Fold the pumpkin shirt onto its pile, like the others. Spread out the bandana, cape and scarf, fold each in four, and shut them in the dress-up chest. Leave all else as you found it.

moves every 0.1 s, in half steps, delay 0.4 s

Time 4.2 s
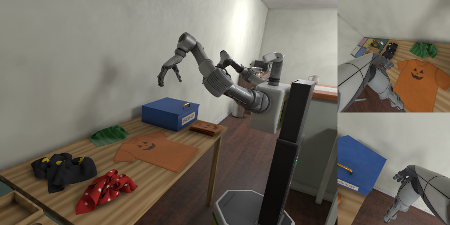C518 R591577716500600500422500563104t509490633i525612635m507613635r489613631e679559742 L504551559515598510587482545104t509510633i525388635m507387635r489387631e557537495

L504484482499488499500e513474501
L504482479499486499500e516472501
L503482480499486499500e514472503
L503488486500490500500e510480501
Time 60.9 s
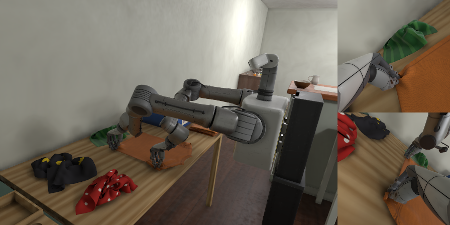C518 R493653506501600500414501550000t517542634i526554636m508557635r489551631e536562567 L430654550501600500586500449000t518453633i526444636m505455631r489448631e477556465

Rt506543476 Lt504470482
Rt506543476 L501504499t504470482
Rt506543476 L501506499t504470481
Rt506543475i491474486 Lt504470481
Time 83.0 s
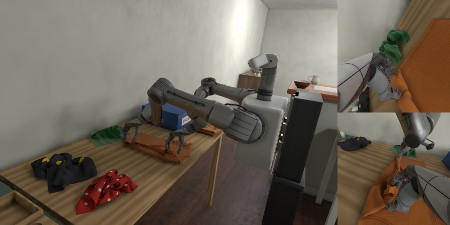C518 R514648543478591464414500551055t513515634i525586636m507587635r488587631e572566622 L446650571479591463586500450055t513485634i525414636m506414635r488413631e494554502

R509436514501498496500 L506438506503500494500
R510434518504498490500e527424501 L503434500504498490500
R510434521508498486500 L503434492507498487500
R510436524508498483500 L507436484510498484500
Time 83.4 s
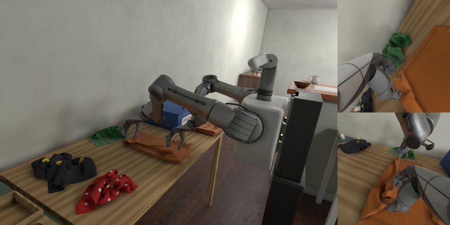C518 R515641544478591464414500551055t513515634i525586636m507587635r488587631e574561623 L447643573478591464586500450055t513485634i525414636m506414635r488413631e495550503

R511438528510496482500 L510436476510498482500
R510438532510496482500 L514436472510498482500e487458453
R510440538510498482500 L518438465508498483500e490456451
R512442542510498482500 L520440457508498483500e490458442
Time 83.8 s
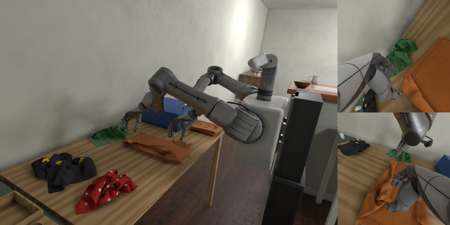C518 R517628549485593467413504550055t513515634i525586636m507587635r488587631e579546624 L448630573485593467586496450055t513485634i525414636m506414635r488413631e495541499

R512444545510496482500 L522442449508498480500e487462434
R512446548510496482500 L524442442508496480500e488462427
R513448552511498480500 L525444435508496480500e490464419
R514452554510498482500 L528448429510498482500e491468415
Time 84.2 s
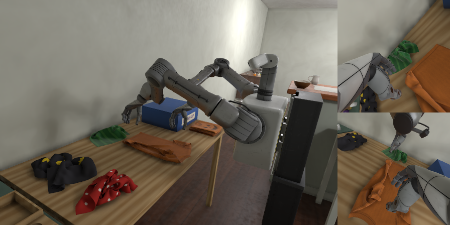C518 R520615557498596473414511549055t513515634i525586636m507587635r488587631e587533624 L452618567497597474586489450055t513485634i525414636m506414635r488413631e492531488

R514458554508498483500 L528452429508498483500
R514466551510498484500 L527458431507498484500
R512474542507498487500 L520468441506498486500
R509480531506498491500 L514476452503498489500
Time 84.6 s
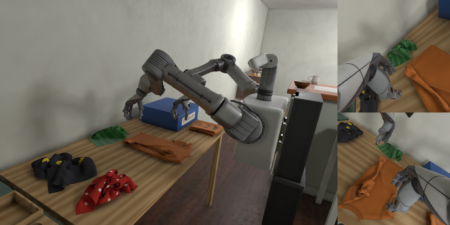C518 R523604568511597481415519548055t513515634i525586636m507587635r488587631e597526625 L457606556511598481585481451055t513485634i525414636m506414635r488413631e490521471

R504488518504500496500 L508488472
hold
hold
hold
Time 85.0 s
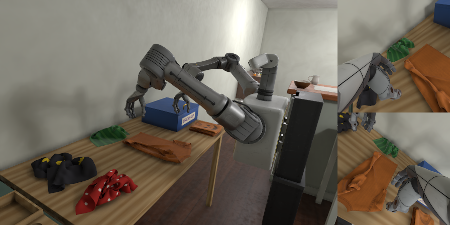C518 R526598578521597486416525548055t513515634i525586636m507587635r488587631e603524627 L462598543520597487583476450055t513485634i525414636m506414635r488413631e490516453

hold
L503498497501500499500
B503500500
B513500500
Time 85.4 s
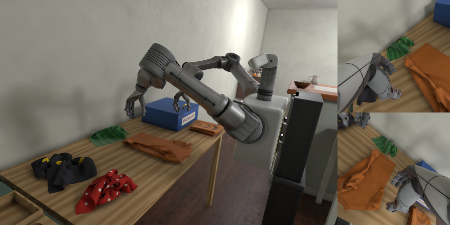C518 R526597580522597487416526548055t513515634i525586636m507587635r488587631e604524627 L463597541522597487583474451055t513485634i525414636m506414635r488413631e490516450

B525500500
B534500500
B537500500
B534500500
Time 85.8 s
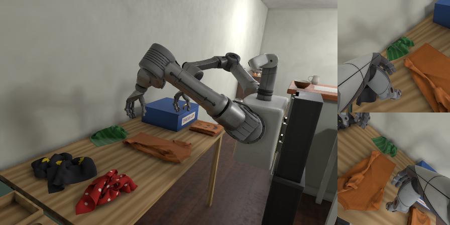C518 R526597580522597487416525548055t513515634i525586636m507587635r488587631e604524627 L463597541522597487583474451055t513485634i525414636m506414635r488413631e489516449

R507494496500500500500 B523500500
B510500499
hold
hold
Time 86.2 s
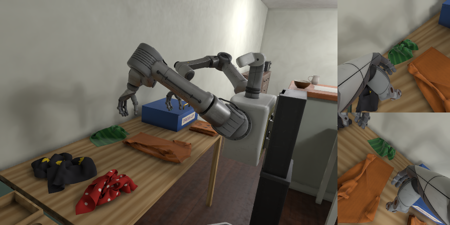C518 R513598588523597487416526548055t513515634i525586636m507587635r488587631e592524633 L450598549523596487583474451055t513485634i525414636m506414635r488413631e478516456

hold
hold
hold
hold
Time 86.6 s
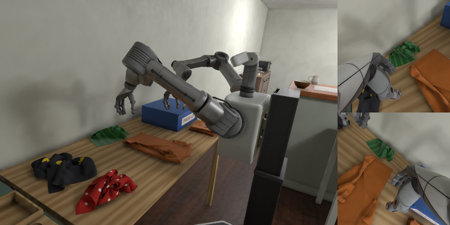C518 R511597589522597487416526549055t513515634i525586636m507587635r488587631e588524637 L448597551522597487583474451055t513485634i525414636m506414635r488413631e474515459

hold
R506498491500496503500t501503500i500498500m500498500r500498500 L503498500501504501500t500498500i500502500m500502500r500502500
R507500487500490503500t501507500i500494500m500494500r500494500 L499500504501510501500t501495500i500506500m500505500r500506500
R507502482499484504500t502510500i500491500m500491500r500491500 L497502506501516501500t501491500i500509500m500508500r500509500
